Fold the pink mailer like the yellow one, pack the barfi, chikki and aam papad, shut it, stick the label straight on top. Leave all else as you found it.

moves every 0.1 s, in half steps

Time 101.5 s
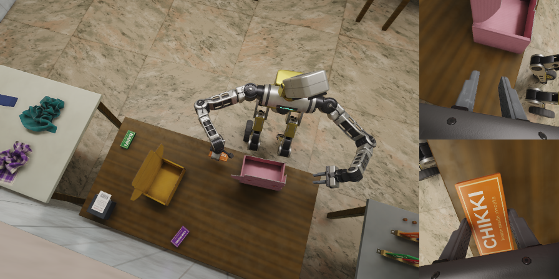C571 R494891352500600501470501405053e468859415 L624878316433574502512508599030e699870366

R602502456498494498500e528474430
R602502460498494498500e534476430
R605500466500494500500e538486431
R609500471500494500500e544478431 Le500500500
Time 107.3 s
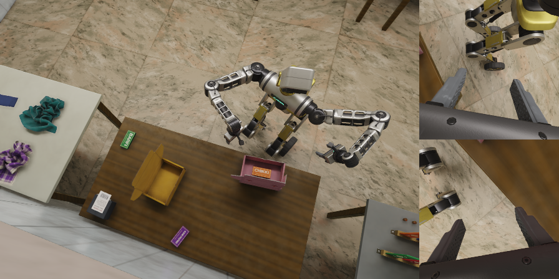C571 R512887381501600500424501435074e482846445 L635869356474582550584494553066e698830381

R500500500500502500500 B493501416
B493500415
B493500415
B493500416
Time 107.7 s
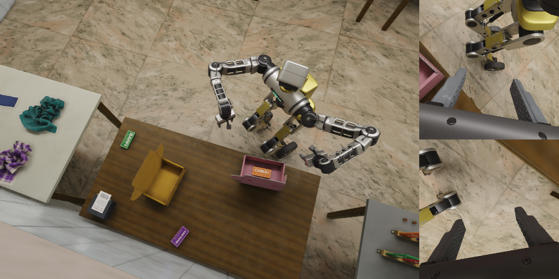C571 R501887407501600500410501457074e488846476 L613869351488583555595494531066e681830360

B492501417
B493501418
B493501421
B494500424
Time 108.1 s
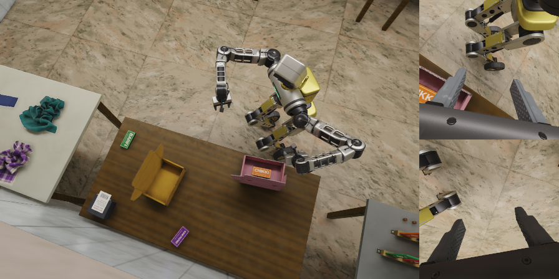C571 R497887430501600500403500477074e501846504 L595869352500583557599494509066e660830344

B494500428
B494500432
B494501437
B495501443
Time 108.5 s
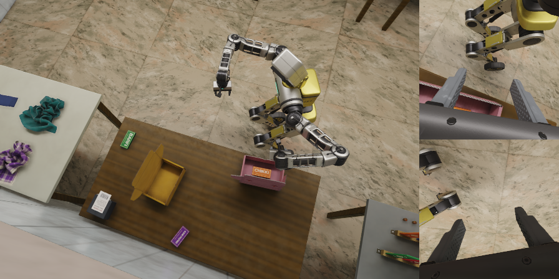C571 R497887454501600500400501498074e516846525 L577870357512583555599494488066e639830336

B496500448
B497500454
L502500500 B497500460
R500500498 B497500467
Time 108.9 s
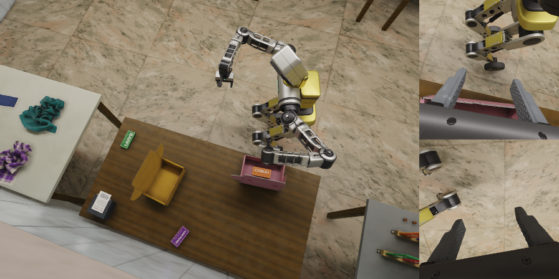C571 R501887471500600500401501514074e529846536 L564870363520583553596494472066e625830332

B497500474
B498500482
R498500498 B499500489
R498500498500498500500 L500500498 B501500496
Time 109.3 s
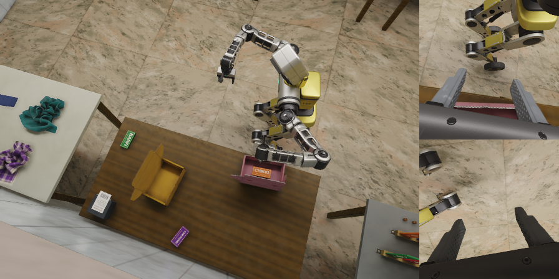C571 R504887477500600500402501520074e535846541 L560870365523583551594494467066e619830331

B505500501
B511500505
B519500507
B527500510
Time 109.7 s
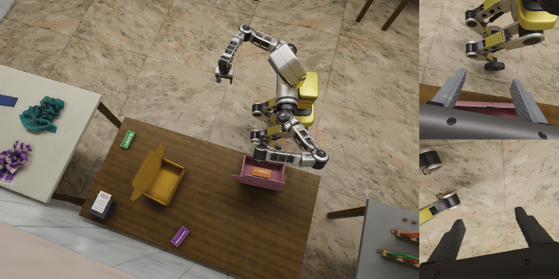C571 R499886477500600500402500518074e530846540 L556869365523583552594494468066e616830332

B535500513
B542501516
B548501518
B553501520
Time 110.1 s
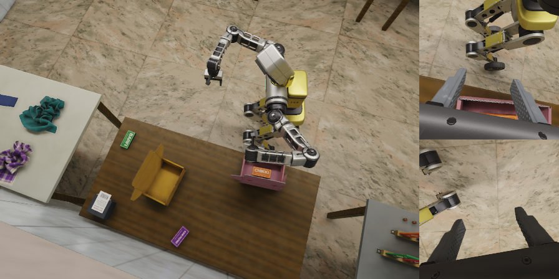C571 R481887473500600500401500514074e509846538 L543870364520583553596494472066e604830334

L500500500 B558501522
B563501523
B566502525
B569502526
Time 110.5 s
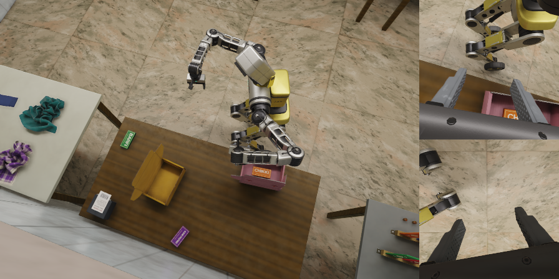C571 R453887466500600500400500507074e477846533 L523869361517583554598494479066e585830336

R500500498 B571502527
B572502527
B572502527
B572502527
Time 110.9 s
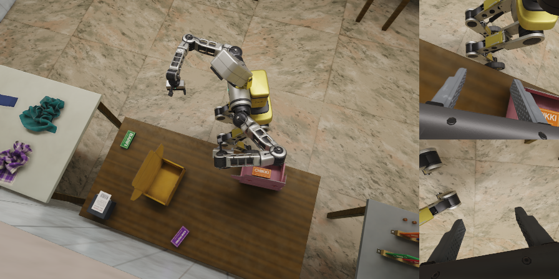C571 R425887456501600500400501500074e440846523 L502869357513583555599494486066e564830336

B571501527
B568501526
B565501524
B561502523
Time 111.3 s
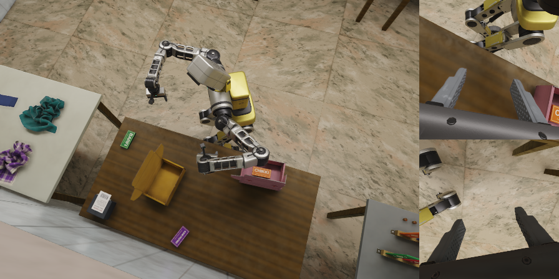C571 R392887442501600500400501491074e405846512 L478869350508583556600494494066e543830335

B556502521
B550501519
B545500517
B539500515
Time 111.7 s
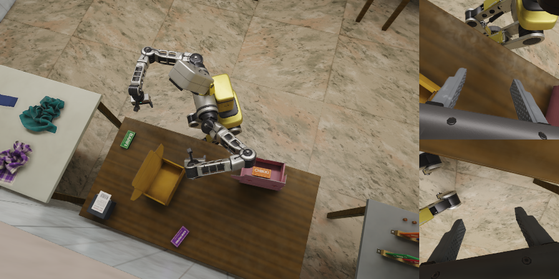C571 R371887431501600500401501485074e379846501 L461870344505583556600494500066e528830333

B532500512
B524501509
R502498502 B516500506
B509500504
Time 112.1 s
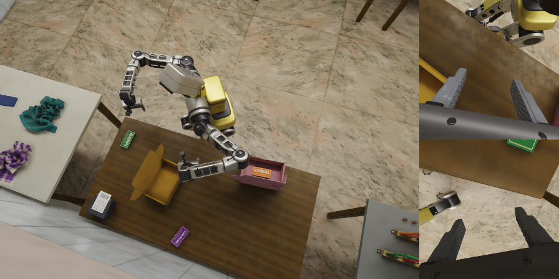C571 R361887425501600500401501483074e367846496 L454870341503583556600494503066e521830331

hold
hold
hold
hold
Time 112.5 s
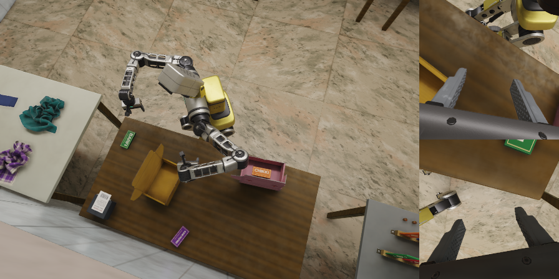C571 R360886425501600500402500482074e366846495 L453869341503583556600494503066e520830331

hold
R482508470494512502500 L495512457490508503500
R467516441490524501500 L489526413481516509500
R460522425488530501500 L485534392477520508500
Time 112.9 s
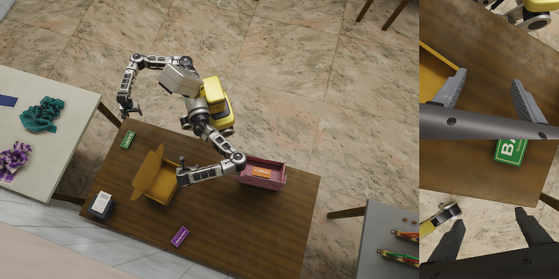C571 R356888419500600496400500491074e366846491 L452872332504586551600497498066e518831328

R460522427486530501500 L486532395475520508500
R458520428486530503500 L488530397475520510500e472508476
R458520428486530503500 L486530395475522510500e472498480
R458520426486530503500 L487530393475522510500
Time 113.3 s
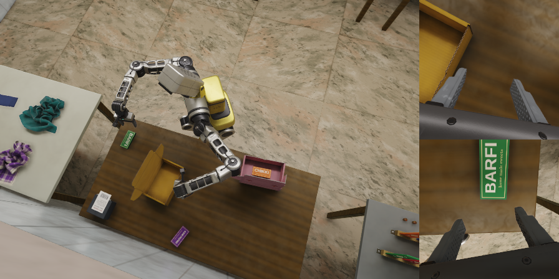C571 R346893401497599486401499516074e366849480 L449879307504595532598502481066e511833323

R458520428486530503500 L484530394475520510500
R458520428488530503500 L484530394475520510500
R461518433488526503500 L484530394475520508500
R475512458492516501500 L485530392475520510500
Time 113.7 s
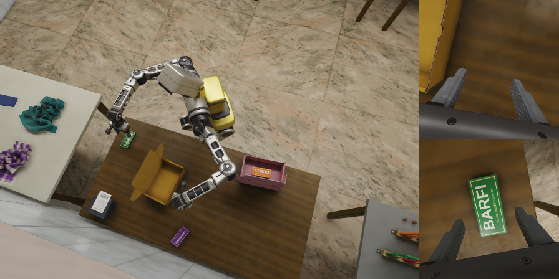C571 R339897388492597479406500534074e368851467 L446885287501598518595504468066e505837318

R489504485 L485528392475520510500
R498500498 L484528394473520510500
L482528394473520510500
L482528394475522510500
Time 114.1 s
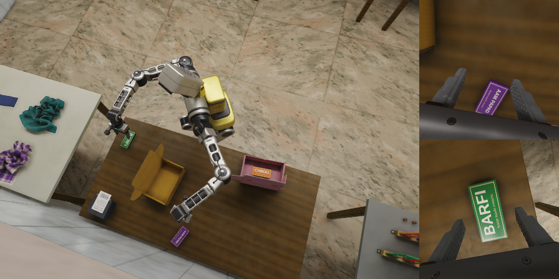C571 R337897386491597478407500536074e369852465 L442892262495600498588504452066e498842313

L482528394475522510500
L483528392473520510500
L484524400475518508500
L489514437484512505500
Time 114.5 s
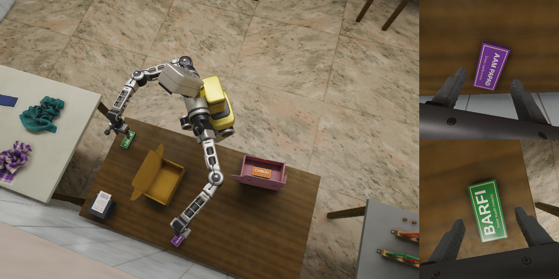C571 R337897386491597478407500536074e369852465 L439897241487598484580501440066e489850309

L494506475
hold
hold
R502530498 L485530485
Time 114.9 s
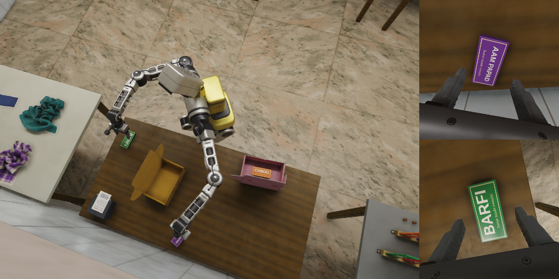C571 R337898386491597478407500536074e369852465 L439898240487597482579500439066e487852309

R506562498500500500497 L474560470
R504578498 L478576476
R500570500 L493570491
R500552500 L502552498
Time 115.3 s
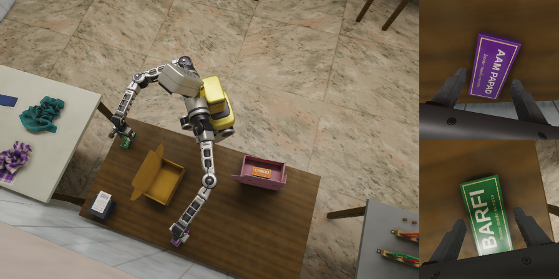C571 R338913386491597478407500536071e369859465 L435913236487597482579500439066e480858307

R500536498500500500497 L500536500500500500497
R500518500 L500518500
R500506500498500500497 L500506500500500500497
R500500500
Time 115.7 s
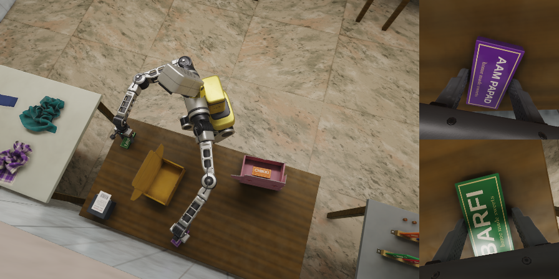C571 R338916386491597477407500536065e369861465 L435916236487597482579500439060e480860307

R500500500500500500497 L500500500500500500497
hold
R500500500500500500497 L500500500500500500497
hold
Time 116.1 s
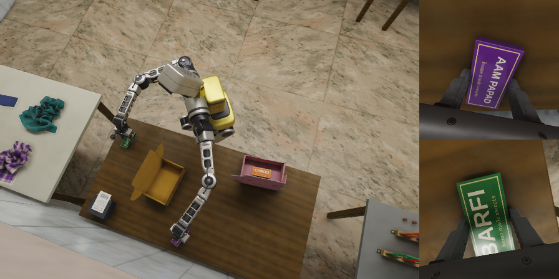C571 R338916386491597477407500536059e369862465 L435916236487597482579500439054e480860307

R500500500500500500497 L500500500500500500497
hold
R500500500500500500497
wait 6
R502460506 L504460504
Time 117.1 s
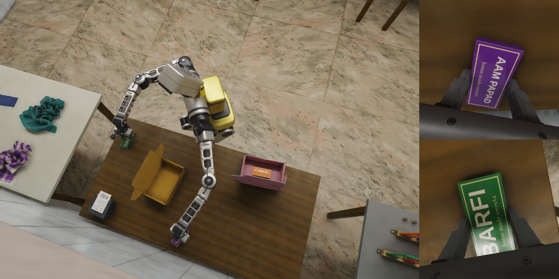C571 R338916386491597477407500536055e369862465 L435916236487597482579500439053e480860307

R505422514500498500500 L511420511
R512414529500488500500 L532404527500496504500
R517434541500478500500 L547418544501490508500
R518444550500472500500 L556424555503488508500e588414533
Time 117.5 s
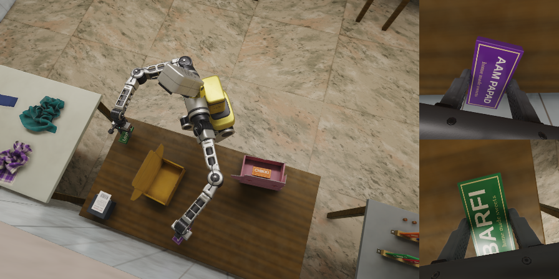C571 R340903390493597477405500531055e367854472 L440901239485597482581501441053e491848310

R520446552500470500500 L551428560505488508500
R526456552500470500500 L532442575505488508500
R532466553500472500500 L511454593505488508500
R540478557500472498500 L500460602505488508500
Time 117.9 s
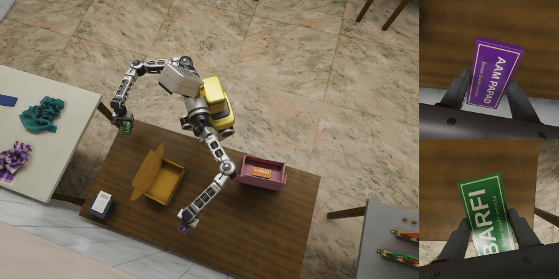C571 R346891403498597475400500507055e365851485 L448886257481597483586508449053e507834320

R544484558502472498500 L498462602505488508500
R548490558502470500500 L498462602503488508500
R548490558500470500500 L498462602503488508500
R547488560500472498500 L498460602506488506500
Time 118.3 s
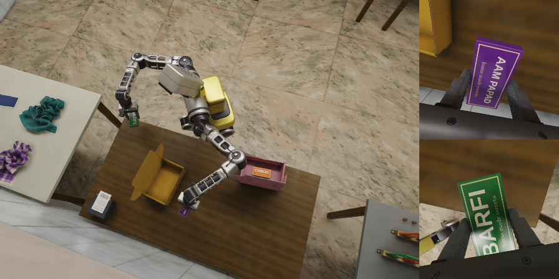C571 R356889415503597476401499485055e366851498 L448878278477596483589514458053e518827331

R544488556500474498500 L496460602506488506500
R527494534500484500500 L496460602505488508500e539500545
R511498513500494500500 L498460602505488508500e540530531
L498460600505488508500e533552513
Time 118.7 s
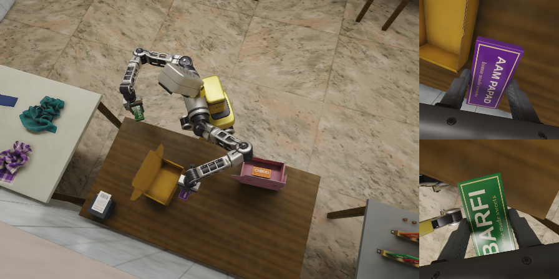C571 R362887423506597476404500473055e367852505 L447870300473595483592520466053e527827341

L496460600503488508500e524562498
L496460600503488508500e514548495
L496460600505488508500e504530494
L498460602505488508500e497520490
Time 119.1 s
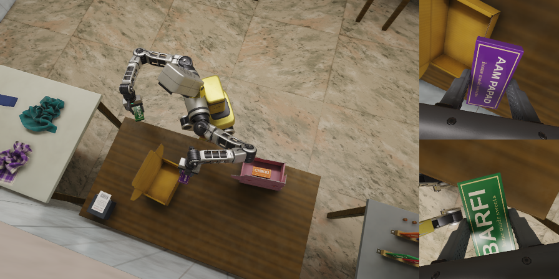C571 R362887423506597477404500473055e367852505 L447861321469594483593526476053e530837341

L498462594503488508500
L499476560
hold
hold
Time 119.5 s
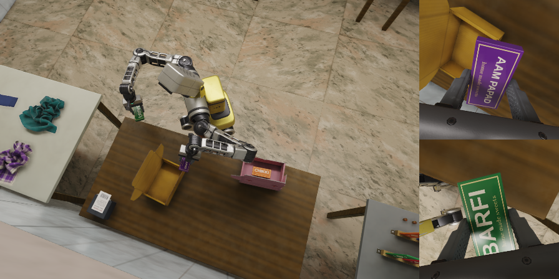C571 R362887423506597477404500473055e367852505 L447856334467593482594530481053e530837341

hold
L498498502502500500500
hold
B498500499
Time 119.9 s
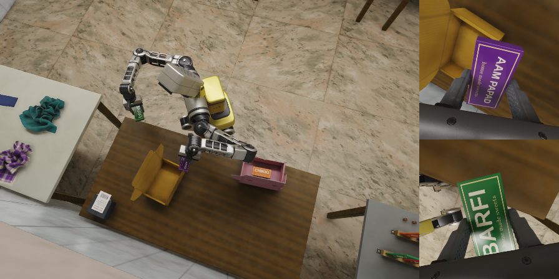C571 R362887423506597477404500473055e367852505 L447856334467593483594530481053e530836340

B492500498
B484500495
B475500492
B466500489
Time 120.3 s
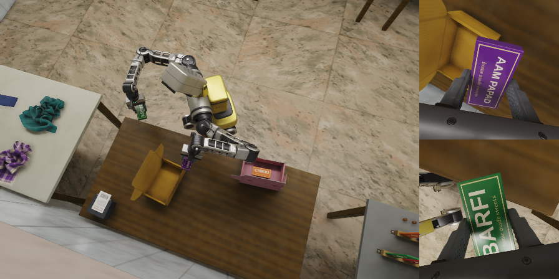C571 R367887426506597477403500474055e374852508 L451856336467593483593530480053e535836341

B458501487
B452501485
B446501483
B441501482
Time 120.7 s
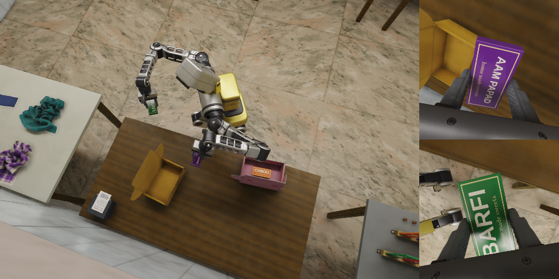C571 R386887435505597476402500479055e397852517 L466856342466593485592530476053e550836343

B436501480
B432501479
B430501478
B429501478
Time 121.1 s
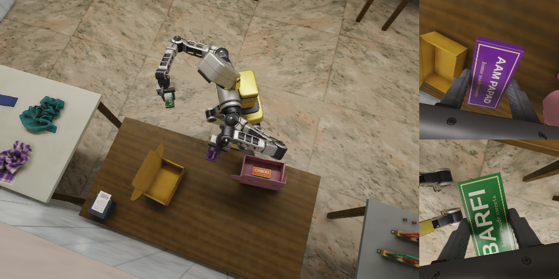C571 R414887447504597476401500485055e430852528 L488856349465593487591530470053e571836345

B429502478
B429502478
B431502478
B434501479
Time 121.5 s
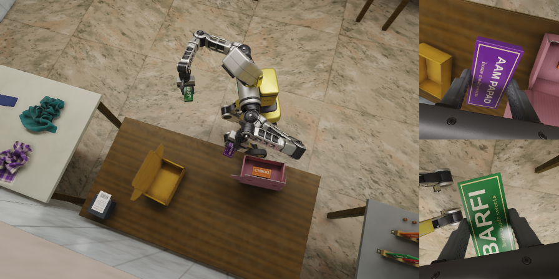C571 R445887458502597476400500491055e465852538 L512856355464593489589530464053e595836346

B438501480
B443501482
B449501484
R498500500 B455500486
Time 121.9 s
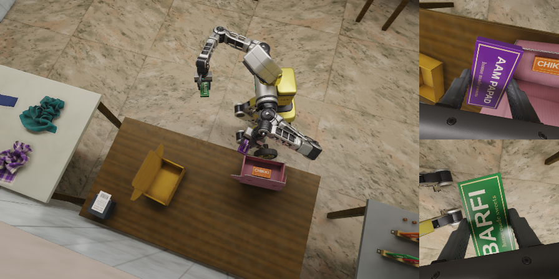C571 R470887465501597476400500497055e495852544 L532856359464593491586530460053e614836345

B462500488
B470500491
B478500493
B487500496
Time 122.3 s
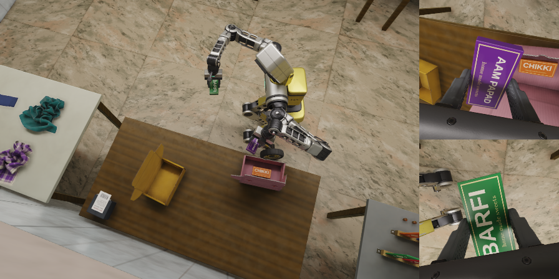C571 R484887469500597476400500500055e511852547 L542856361463593492585530457053e624836344

hold
hold
hold
hold
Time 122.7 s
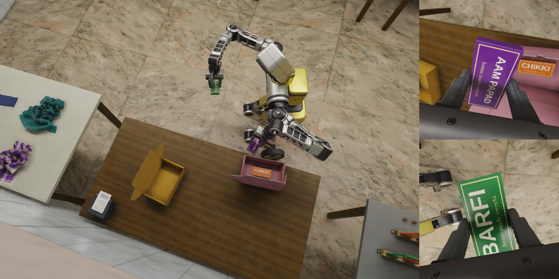C571 R485887469500597476400500500055e512852547 L543856361463593492585530457053e625836344

hold
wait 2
B501500504
B501500512
B502500520
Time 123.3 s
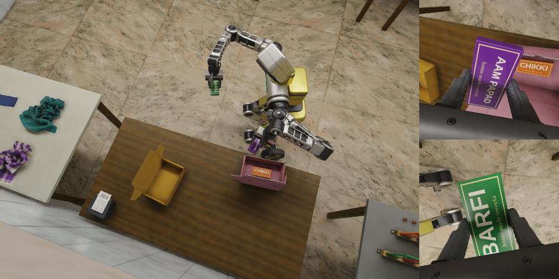C571 R484887468500597476400500498055e511852546 L544856360464593492586530458053e626836345

B502500527
B503500535
R500500498 L502500500 B504500542
B505500549
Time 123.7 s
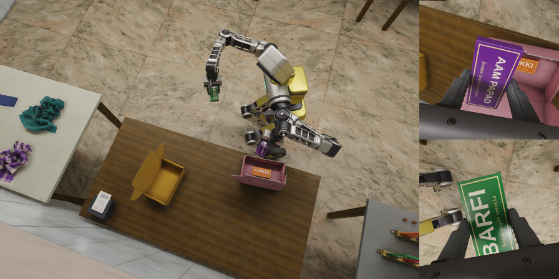C571 R482887455503597476401500487055e501852537 L554856356465593488590530468053e636837349

B505500555
B505501561
B506501566
B507500571
